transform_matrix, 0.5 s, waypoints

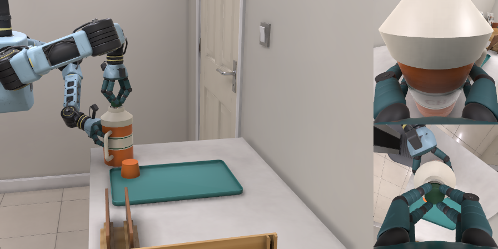R 413 -45 240, -1 -3 -100, 94 34 -2, 12, tips 22 -14 129, 19 14 130, -19 9 128, -19 -13 129. L 402 -37 97, 63 -75 -21, -77 -64 0, 105, tips 19 61 131, 19 -61 131, -19 -60 132, -19 60 131. Base. Camera 72 -1599 663, 35 88 -31, 93 -37 0
right matrix: -0.341 0.940 -0.005 0.413 0.940 0.341 -0.032 -0.045 -0.028 -0.016 -0.999 0.240; gripper: 0.012; thumb: 0.022 -0.014 0.129; index: 0.019 0.014 0.130; middle: -0.019 0.009 0.128; ring: -0.019 -0.013 0.129
left matrix: 0.134 -0.768 0.627 0.402 -0.162 -0.641 -0.751 -0.037 0.978 -0.001 -0.210 0.097; gripper: 0.105; thumb: 0.019 0.061 0.131; index: 0.019 -0.061 0.131; middle: -0.019 -0.060 0.132; ring: -0.019 0.060 0.131
base: 0.000 0.000 0.000

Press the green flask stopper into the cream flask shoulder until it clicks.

right matrix: -0.341 0.940 -0.004 0.413 0.940 0.340 -0.036 -0.046 -0.032 -0.016 -0.999 0.233; gripper: 0.038; thumb: 0.019 -0.028 0.131; index: 0.019 0.029 0.131; middle: -0.019 0.029 0.130; ring: -0.019 -0.029 0.131
left matrix: 0.134 -0.768 0.627 0.402 -0.160 -0.641 -0.751 -0.036 0.978 0.000 -0.209 0.096; gripper: 0.090; thumb: 0.019 0.030 0.134; index: 0.018 -0.014 0.131; middle: -0.020 -0.010 0.131; ring: -0.020 0.012 0.131
